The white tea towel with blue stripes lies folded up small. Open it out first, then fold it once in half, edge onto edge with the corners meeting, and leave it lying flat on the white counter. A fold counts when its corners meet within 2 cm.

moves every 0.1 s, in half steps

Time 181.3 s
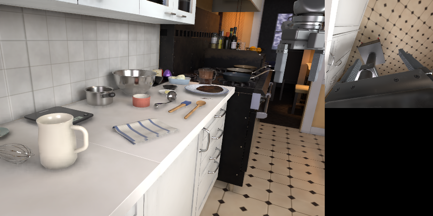C517 R590528404500600500595500532110e565462307

R500500500500500500460
R491500505500504500500
R474500511500508500500
R455500518500514500500
R442502523500520500500
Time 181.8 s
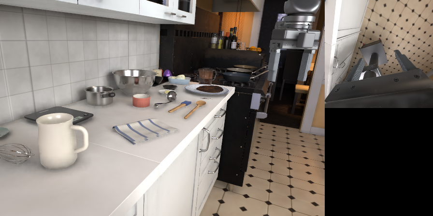C517 R583528407500600500597500525085e564462308

R430506527500524500500
R420508532500528500500
R411512537500530500500
R404516540500532500500
R403520539500534500500
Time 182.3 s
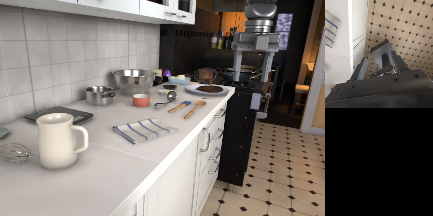C517 R561531416501600500600499498070e562463315

R403522539501536502500
R403526539501536502500
R404528540500536500500
R403530539500536500500
R406532539501536502500
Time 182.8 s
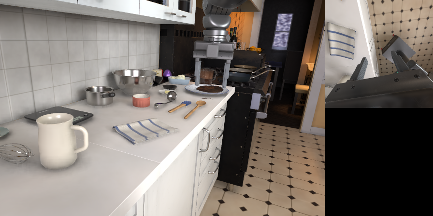C517 R535539426500600500594499466070e557467327

R407534538501536502500
R409534538500536500500
R408538536500534500500
R408540536500530500500
R413546536502528499500
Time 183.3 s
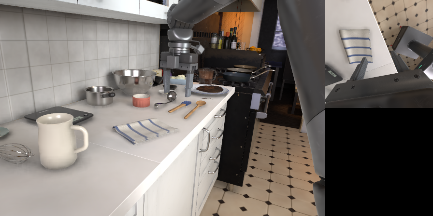C517 R511549435500600499579499439070e547474341

R414554535503526501500
R423556533501524502500
R430554529500520500500
R440548524500518500500
R451544518501514502500
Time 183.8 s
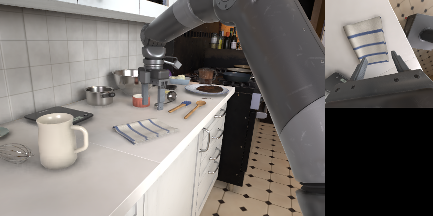C517 R492563443500600499566499425070e535484353

R463534516501512502500
R471526513500510500500
R481516507
hold
hold
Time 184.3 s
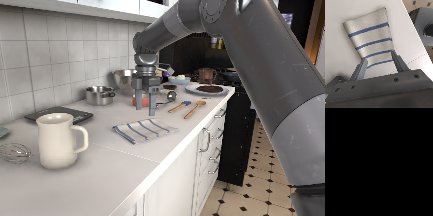C517 R487568445500600499562499421070e531489357

hold
hold
R505514509
R507528519
R509544522
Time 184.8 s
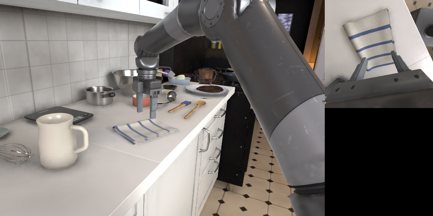C517 R488571447500600499562499421070e531491359

R508548520503498501500
R508550516
R505548509500498500500
R502540504
R498532501
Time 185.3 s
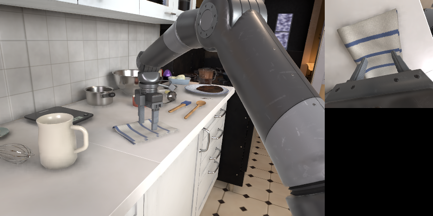C517 R489584450500600500563500422070e530495363

R500522500
R500514500
R500506500
hold
hold
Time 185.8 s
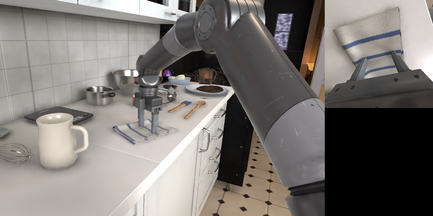C517 R489586450500600500563500422070e530496364

hold
hold
R499504489500496500500
R498504479500492500500
R496504466500488500500
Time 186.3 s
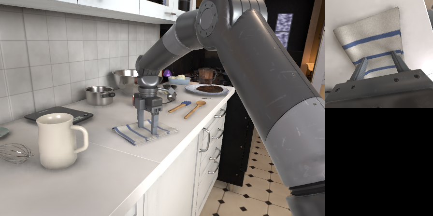C517 R489586447500600500566499424070e530495363

R494504458501486502500e513472478
R492502446501482502500e516466469
R493504434500478500500e513462464
R491504426500474500500
R490504424500474500500
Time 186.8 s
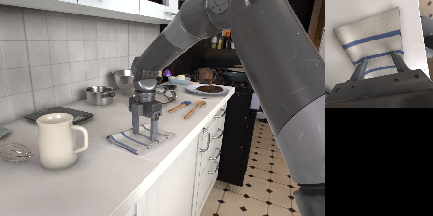C517 R487586432500600500579500438070e533486354

R491504426500474500500
R492504432498476501500
R493504443498480501500
R494504454500484500500
R495504464501488502500
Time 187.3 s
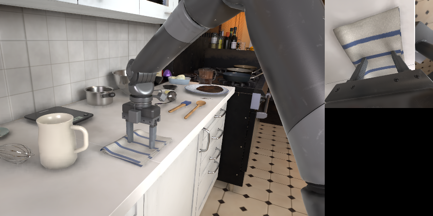C517 R485586418501600501588500453070e535479345

R496502475499492503500
R499494485498496501500
R501488493500500500490
R510484493502500504490
R520484490503500505464
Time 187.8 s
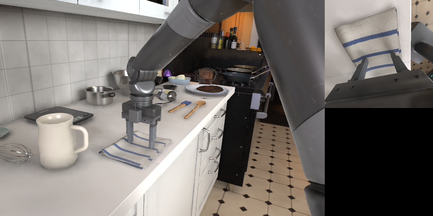C517 R486584414499600501590501456061e537477342

R530488484504500507500
R534494483505500509500
R537498484505500509500
R530502484504500507500
R523504488503500505500
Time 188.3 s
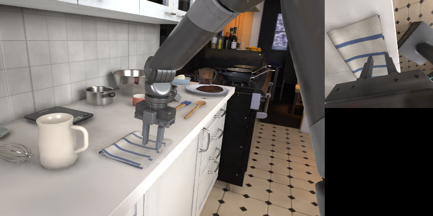C517 R495583410492600505589509456034e544472335

R515504490
R509504495
hold
hold
hold
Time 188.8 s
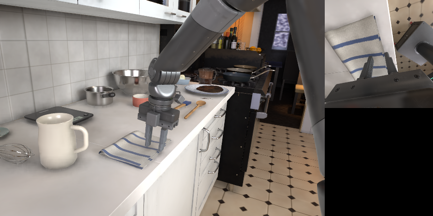C517 R496584409491599505589510456034e545471334

R500504500
R502510499
R502512499
R500510500
R500506500
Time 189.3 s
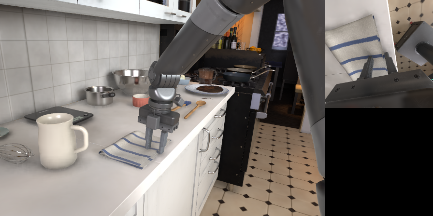C517 R496586409491600505589510456034e545471335

R500504500
hold
hold
hold
hold
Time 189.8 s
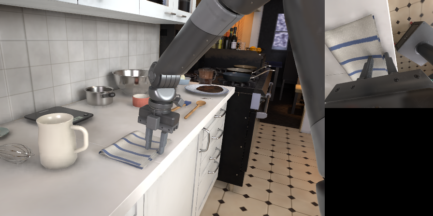C517 R496586409491600505589510456034e545471335

hold
R496502502
R495500503
R493500504
R493500504
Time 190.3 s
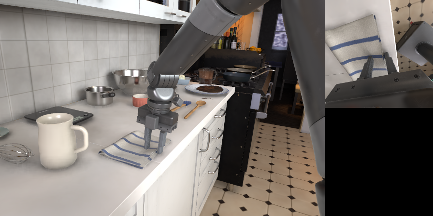C517 R495586410491600505589510456034e544472335

R493498504
R495498503
R495496503
R493494504
R493492504
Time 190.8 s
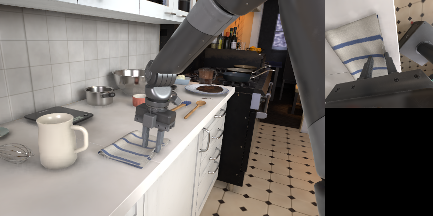C517 R494585411491600505589510456034e544472336

R493490504
R494488501
R492488502
R491492505
R489498505
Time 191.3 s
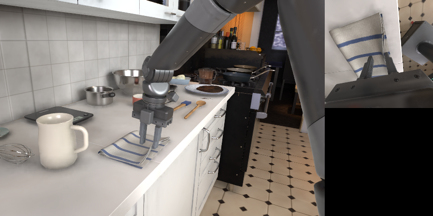C517 R492583412491599505589510456034e543472336

R489504505499500498500
R489508505497500495486
R496510502495500491500
R502506499495500491466
R507502496
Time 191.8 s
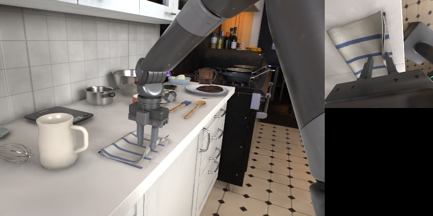C517 R490584412497600502590504456033e540474339

R508502498
hold
R502500499
hold
R498498501499500498500
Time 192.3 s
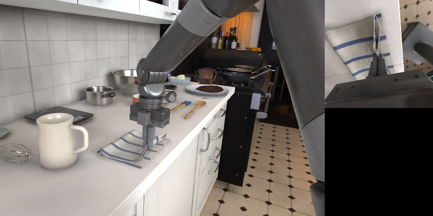C517 R491585412497600502590504456003e540474339

R489492505494500488500
R480486510489500479500
R484488508491500482500
hold
hold
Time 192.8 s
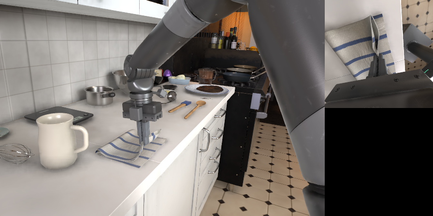C517 R489582413508600496589491456003e535477342

hold
hold
hold
R492498502497500495500
R483494506494500488500
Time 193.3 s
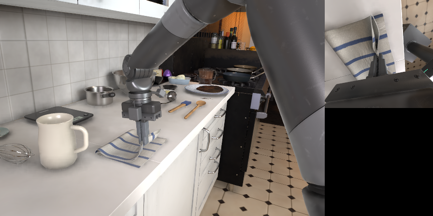C517 R488582414510599495589488456003e534478343

R473492514490500480500
R468490516488500477500
R457490522487500475500
R450488526487500475500
R445488528488500477500
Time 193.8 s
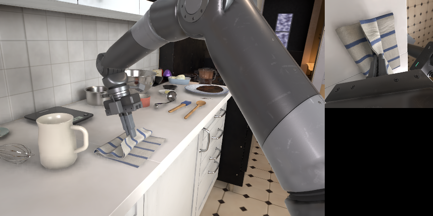C517 R477579419531594484584465458003e521490353

R443486529491500482500
R441488530494500488500
R441488530
R439492531501498502500
R439494531504498507500
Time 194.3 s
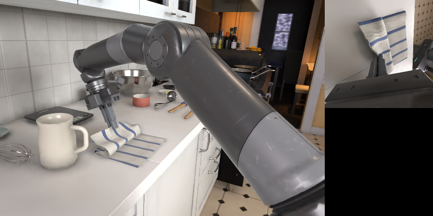C517 R461576427536591482582459460003e507509362

R439498531506500512500
R439500531510500520500
R441504530513500525500
R443508529515500528500
R445516528515500528500
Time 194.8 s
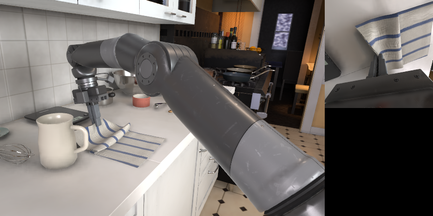C517 R446578434518598491588480457003e503518365

R448524526514500527500
R456528523511500521500
R465524520509500518500
R472520515506500512500
R480516510505500509500
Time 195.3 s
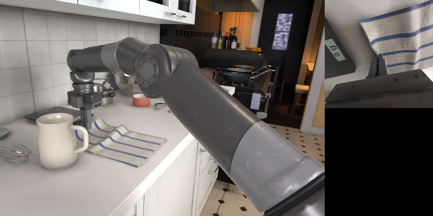C517 R436583439502600499590498456003e503519366

R487514505
hold
hold
hold
hold
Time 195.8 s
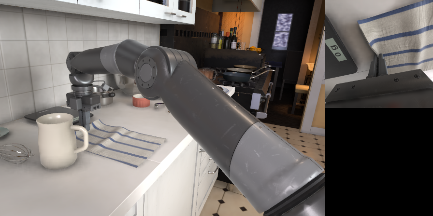C517 R435585440501600499590499456003e502520366

hold
hold
R500500500500500500513
hold
hold
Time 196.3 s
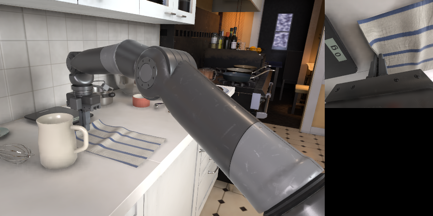C517 R435585440501600499590499456003e502520366

hold
hold
hold
hold
hold
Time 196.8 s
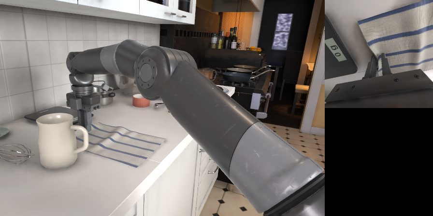C517 R435585440501600499590499456016e502520366

R498496501
R491494505
R488490506500500500515
R486482507
R493470504500492500500
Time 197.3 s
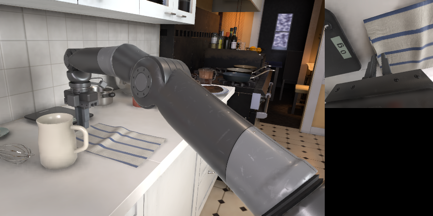C517 R432582441501600499590499456016e500525367

R500460500500480500500
R509456495500466500500
R516460492502454499500
R524468481502444499500
R535474467500438500500e553410480
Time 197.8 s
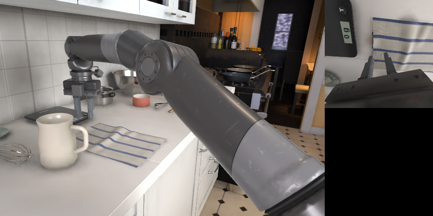C517 R436572438501600501600499494031e503518365

R544480450500434500500e567398473
R554484439500432500500e574396464
R558486430502432499500e575402457
R562490428502432499500
R562494428499432498500
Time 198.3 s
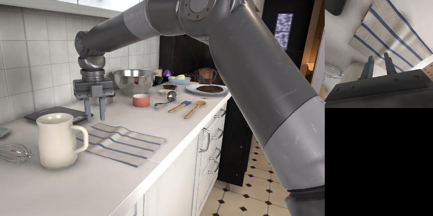C517 R451569422501600503585498553031e522492355

R564496431499432498500
R564500436499432498500
R566502439499432498500
R570508444499434498500
R575512444499432498500
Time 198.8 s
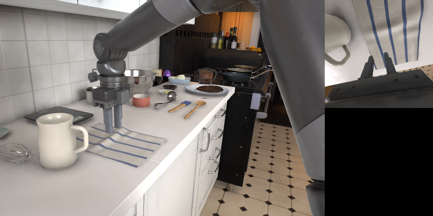C517 R469570406500600503539497592031e539477344

R575518446499432498500
R572522447500432500500
R560524451500434500500
R548526457499438498500
R532528466499450498500
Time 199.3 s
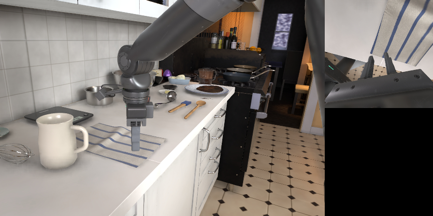C517 R485576393499600503481497598031e551470333

R520530474500464500500
R510532479500478500500
R506530486
R501522493
R501510497
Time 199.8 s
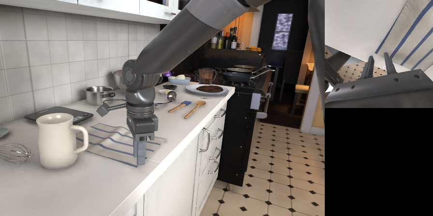C517 R487583389499600503468497595031e552469333

hold
hold
hold
hold
R494508505
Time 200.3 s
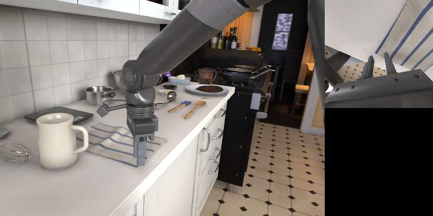C517 R487583389499600503468496595031e552469333

R488516508
R492516506
R496512502
R500510500
R500508500
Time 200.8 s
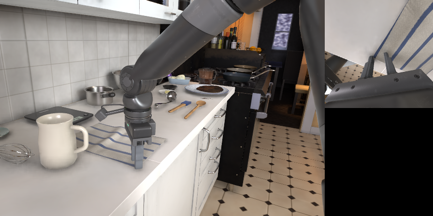C517 R485586390499600503468496595031e551471336

hold
R502506499500500500490
hold
hold
hold
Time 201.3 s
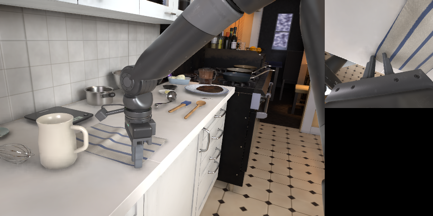C517 R485586391498600504468496595021e551471336

R501506497499500498497
hold
R501506497497500499500
R501504497492500497500
R501504497487500496500
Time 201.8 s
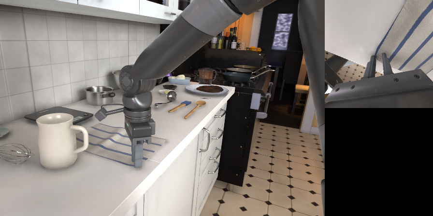C517 R485586390499600502468498595020e550471337

R501504497487500497500
hold
hold
R500500500499500498500
R501496502
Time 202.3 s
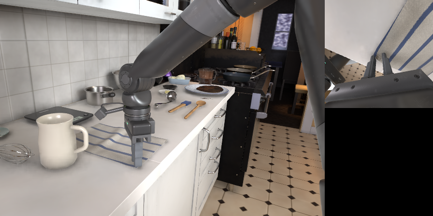C517 R485586390501600497468503595019e550472339

R499496503
R498498505
hold
hold
hold
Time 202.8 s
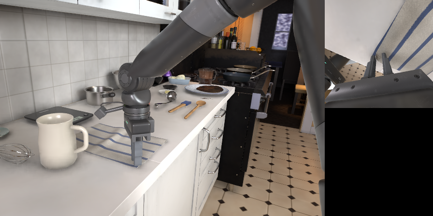C517 R485586391501600497468503595019e550473340

R500498500500500500481
hold
hold
hold
hold
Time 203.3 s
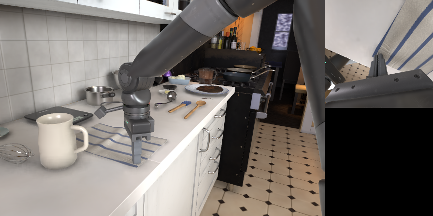C517 R485586391501600497468503595001e550473340

hold
hold
hold
R500496500
R499486503505500502500
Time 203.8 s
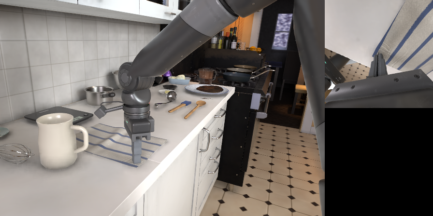C517 R485585391501600497468503595001e550473339

R498478510500500500500
R495474516487500496500
R495480516482500496500
R496488509
R499496503497500499500
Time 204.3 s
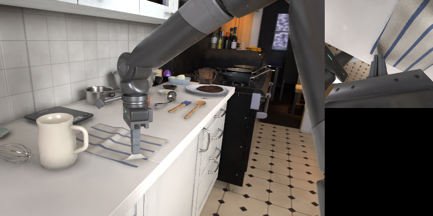C517 R484580394503599490468510594001e550474343

hold
hold
R497496511495502498500
R494492523488506495500
R493492535481508494500
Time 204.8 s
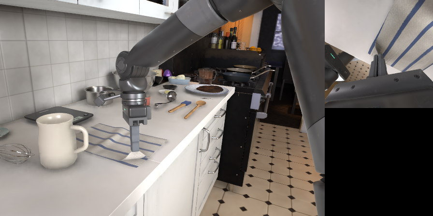C517 R483579397505599484471516594001e549477346

R491492543477510494500e490548568
R488498556472514494500e486564582
R485502568472516494500e477576586
R487504576475518495500
R492506581478520496500
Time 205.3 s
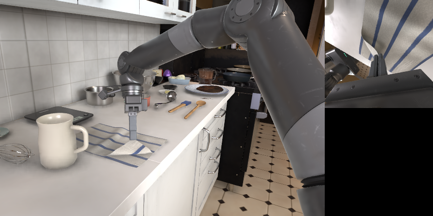C517 R480579414506592461485539591001e544494366

R495506581483520497500
R495506583488520499500
R497504582494520501500
R498504584498518501500
R504500586504518500500
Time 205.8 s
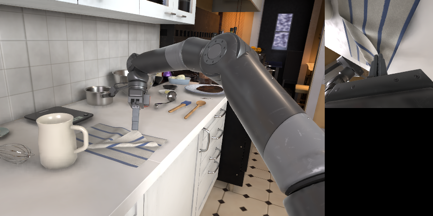C517 R479580436499589454501546589001e537514380

R506500582511518499500
R511500575519520497500
R513500570527520495500
R519498567530522493500
R526500563529526494500
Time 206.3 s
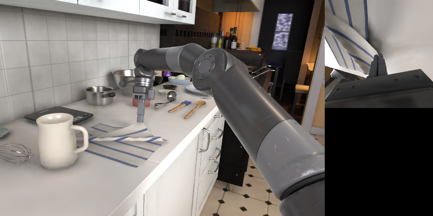C517 R482580455495596473520528594001e533522383

R535502559522530495500
R542502551516532496500
R548502541510534497500
R552500532504536498500
R554502526498536501500
